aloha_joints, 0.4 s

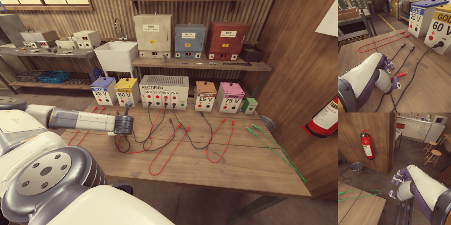R joints 113 66 -89 126 -115 94 -58, 525 -289 302, 42 28 -86, 55 -84 0, 22, tips 15 29 124, 21 65 126, 4 65 125, -12 66 122, -28 68 109. L joints 89 101 -121 133 -152 94 -8, 317 543 26, 45 23 -86, 46 -89 0, 11, tips 17 -29 106, 17 -66 108, 6 -44 74, -10 -40 66, -22 -39 60. Torso joints 668. Base. Head 39 41. Camera 115 52 547, 59 47 -66, 62 -78 0
[1.548, 1.756, -2.110, 2.328, -2.648, 1.644, -0.140, 0.12, 0.017, -0.029, 0.106, 0.017, -0.066, 0.108, 0.006, -0.044, 0.074, -0.010, -0.040, 0.066, -0.022, -0.039, 0.060, 1.974, 1.160, -1.555, 2.199, -2.015, 1.649, -1.014, 0.22, 0.015, 0.029, 0.124, 0.021, 0.065, 0.126, 0.004, 0.065, 0.125, -0.012, 0.066, 0.122, -0.028, 0.068, 0.109, 0.668, 0.000, 0.000, 0.000, 0.674, 0.719]

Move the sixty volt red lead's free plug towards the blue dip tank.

[1.535, 1.674, -2.100, 2.211, -2.621, 1.583, -0.142, 0.12, 0.017, -0.029, 0.106, 0.017, -0.066, 0.108, 0.006, -0.044, 0.074, -0.010, -0.040, 0.066, -0.021, -0.039, 0.060, 1.975, 1.161, -1.555, 2.200, -2.015, 1.649, -1.014, 0.22, 0.015, 0.028, 0.124, 0.021, 0.065, 0.126, 0.004, 0.065, 0.125, -0.012, 0.066, 0.122, -0.027, 0.068, 0.109, 0.668, 0.000, 0.000, 0.000, 0.675, 0.720]
